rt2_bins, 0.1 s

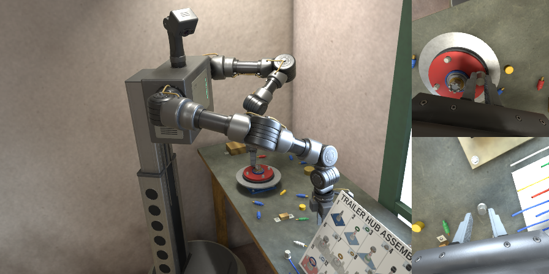R 632 -266 52, 0 0 -100, 35 -94 0, 34. L 322 96 97, 0 0 -100, -6 100 0, 17. Base. Camera 607 -1437 971, -28 86 -43, 96 27 -9

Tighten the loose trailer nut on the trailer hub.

0 128 128 128 128 128 128 177 128 128 128 128 128 123 232 128 128 128
